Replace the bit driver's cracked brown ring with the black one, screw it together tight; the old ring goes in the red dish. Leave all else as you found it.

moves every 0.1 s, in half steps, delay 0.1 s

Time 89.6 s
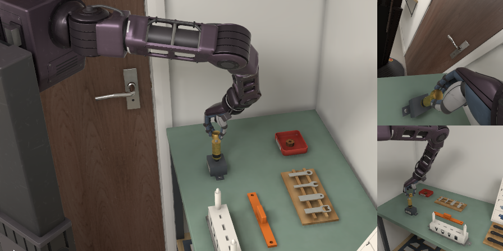C535 R508755613500600501419500559018t513522604i520553606m504553605r491534548l482534543e514661562

R498496514499390502500e491530584
R498500510500390500500
R496502505500390500500
R496502500498390499500e484498576
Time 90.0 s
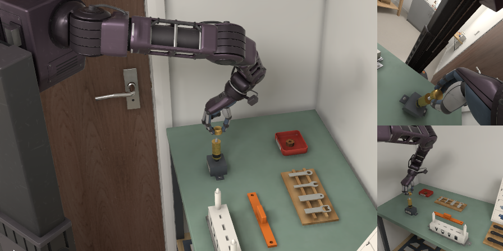C535 R509755616500600500401500483018t513522604i520553606m504553605r491534548l482534543e513667579

R496502500498390499500
R494502499500390500500
R494502499500390500500
R496502498500390500500e489476543
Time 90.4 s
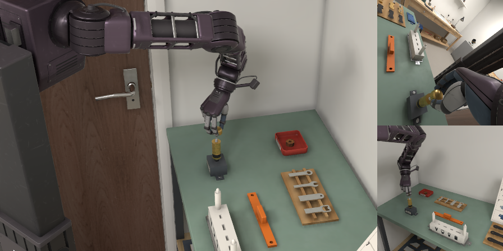C535 R509756617500600500444500417018t513522604i520553606m504553605r491534548l482534543e509666593

R496502498498390499500
R496502498498390499500
R496502498500390500500e499486506
R498502499500390500500
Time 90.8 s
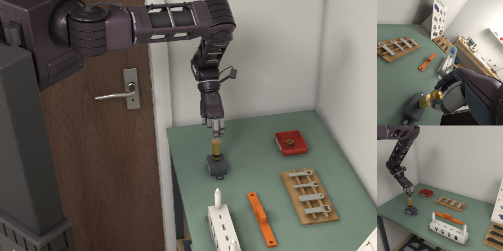C535 R509756616500600500522500402018t513522604i520553606m504553605r491534548l482534543e507661600

R498502499500392500500e506488492
R497502501500392500500
R497502501500394500500
R497500501503406499500
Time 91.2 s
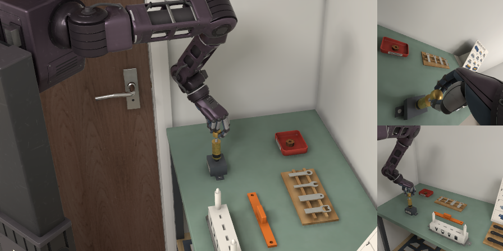C535 R509757616500600499586500449018t513522604i520553606m504553605r491534548l482534543e509658598

R498500499503428499500
R498500499501454498500
R499500502500480500500
R498500504500496500500
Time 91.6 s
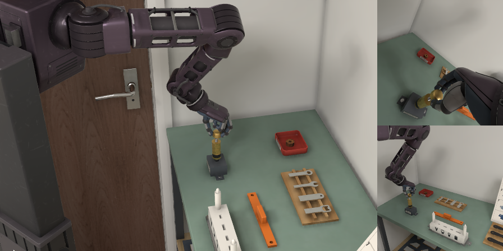C535 R509757616500600500600500502018t513522604i520553606m504553605r491534548l482534543e512660586

hold
hold
Rt501515496i499490497m501493497r500501499l500501500
hold
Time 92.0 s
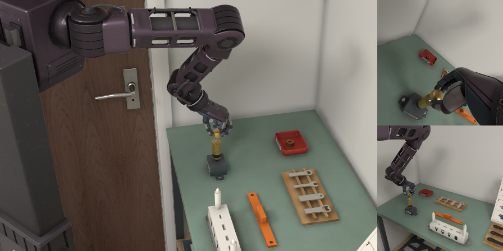C535 R509758617500600499600500504018t513522604i520553606m504553605r491534548l482534543e512660586

hold
hold
R496500500e501508489
R494504499e501514483
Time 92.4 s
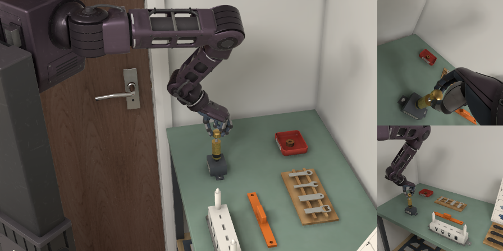C535 R509758616500600500600500504018t512522604i521553605m506553605r492535547l482535543e512660586

R494508499e501512487
R496510500e500514491
R497508501e500514491
R498510499e501508494
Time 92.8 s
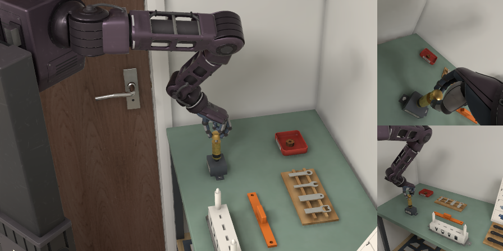C535 R508759616500600500600500504018t512522604i521553605m506553605r492535547l482535543e512664584

R498510499
R497510501t503516496m499493497r500501500
R497508501t503513497i498493498m499494498l500501499
R498498499t503515496i498492497m499493497
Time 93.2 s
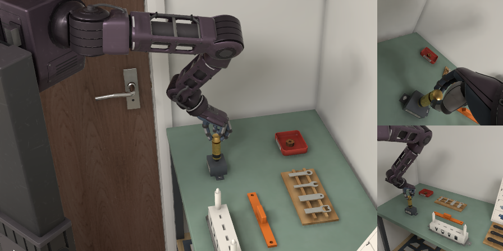C535 R509761616500600500600500504018t512522604i521552605m506553605r492535547l482535543e512666584

Rt503516495
hold
hold
R496498500
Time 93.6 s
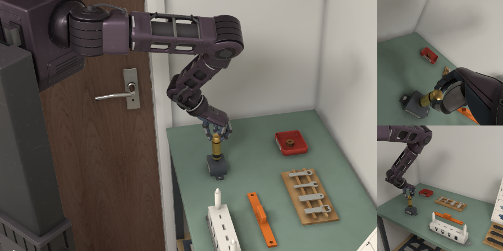C535 R509761616500600500600500504018t513522604i520553605m505553605r492536547l482536542e512666583

hold
R497498501500502500500t501512497i499493498m500495498
R499500502500538500500t501511497m500496498
R499500502500584500500
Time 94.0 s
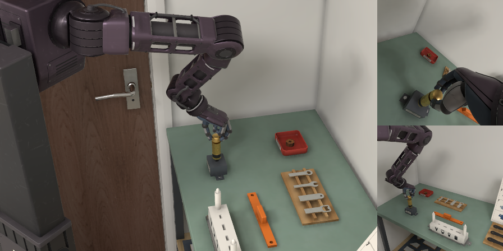C535 R509761616500600500600500504018t513522604i520553605m505553605r492536547l482536542e512666583

R497500501500612500500e484512548
R498500499500618500500t502513497i498493498m500495498e482494562
R497498501500616500500t502515496i498492498m500494498e484490554
R498498499498616499500t503516496e487496538
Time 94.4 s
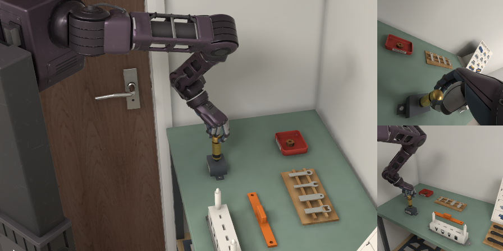C535 R509762616500600500577500436019t512522604i521553605m505553605r492536547l482536542e509668592

R500498500500618500500
R500498500500616500500e496510505
R500500500500616500500i498491497m500493497
R500500500501614498500
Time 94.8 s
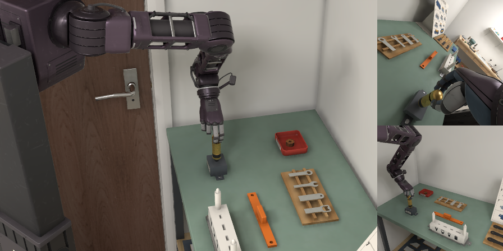C535 R509761616499600500502500400019t512522604i520553606m505553605r492536547l482536542e507668597

R500500500501616498500
R501500498500616500500
R501500498500616500500e515506445
R499500497501616498500
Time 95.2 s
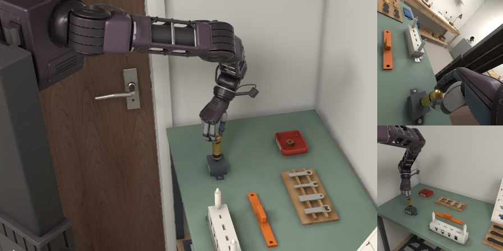C535 R508761616500600500426499433018t512522604i520553606m505553605r492536547l482536542e508673590

R499500497501616498500
R499500497501616498500
R501500498501618498500
R499500497501618498500
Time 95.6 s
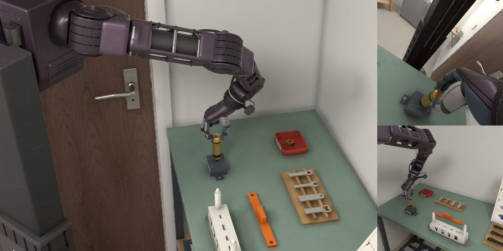C535 R508762616500600500401500512018t512522604i520553606m505553605r492536547l482536542e512672574

R499500497501618498500
R499500497501616498500
R498500499501618498500
R497498501503618499500
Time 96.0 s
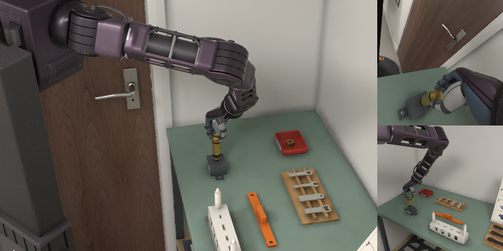C535 R508762617500600499444501583018t513522604i520553606m505553605r492536547l482536542e512668557

R497498501504616500500e505478504
R499498502503616499500e495512487
R499500497498618499500e487544476
R497500496496618500500
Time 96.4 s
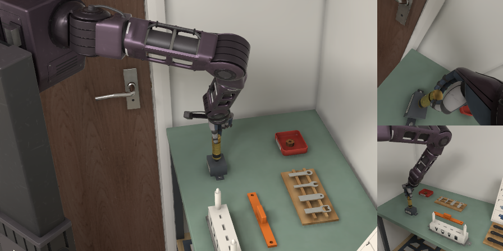C535 R509762617500600501527499596019t513521604i520552605m505553605r492536547l482536542e513664555

R499500497498616499500
R497500501498614499500
R496500500498596499500e494534555
R498500499499572497500
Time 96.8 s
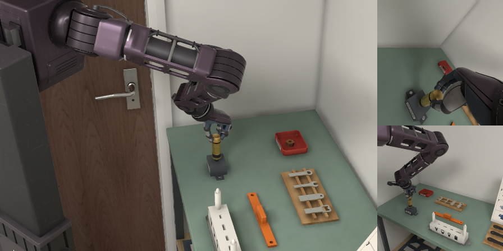C535 R509762617499600500591501542018t513522604i520553606m505553605r492536547l482536542e511675559

R496500500501558498500e502500558
R496500500500554500500t503515496i499492497m500495498e509470586
R499500502500566500500t503516496i499490497m500494498e504456610
R499500502498592499500e493458614
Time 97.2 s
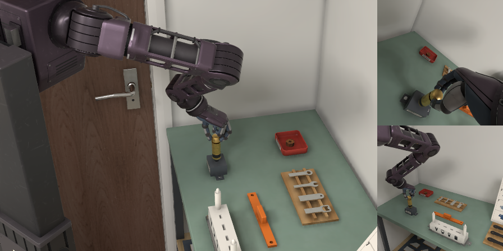C535 R508762616500600501600501495018t513522604i520553606m505553605r492536547l482536542e511675573

R499498502498590499500t501508498i499495499m500497499e488476583
R499498502498556499500t499500500i499500500m499500500e491490542
R499500502500524500500t500498500i499503500m500502500
R499500502500508500500t501496500i499505500m500504500
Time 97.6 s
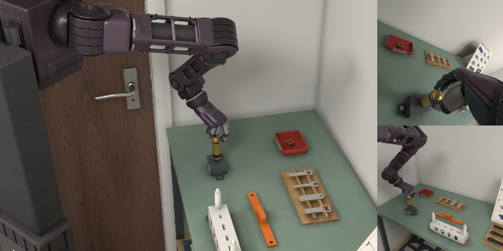C535 R509762616500600500582500443020t512521605i521553606m505554605r492536547l482536542e509669590

Rt501494500i500509500m500507500r500500501l500499501
R497498501t501495500i500507500r500499504l500498504
Rt500499500i500504500m500504500r500499503l500499503
Rr500498505l501499505
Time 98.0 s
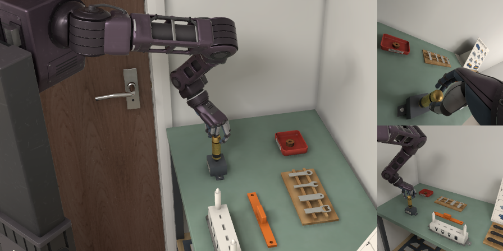C535 R509762617500600500580500440032t513516605i520561606m505560605r492536548l481535544e509670590

R498500499500474500500r500500503l500500503
R498500499500428500500r500500503
R496500500501396503500r500500502l500500501e515498439
R494500499501382503500l500500501e518512391
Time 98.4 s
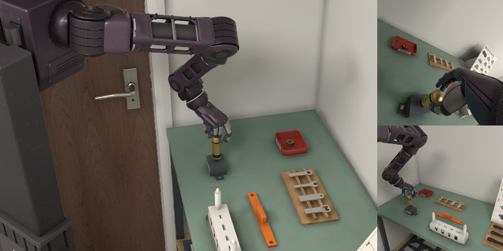C535 R509762617500600500592500461033t513517605i520562606m505562605r492535553l482534548e510668588

R495498497502382501500r500500501e509522367
R496498498503382499500r500500501e500514363
R498498499503382499500l501499501e492502375
R500498500503382499500e491488405
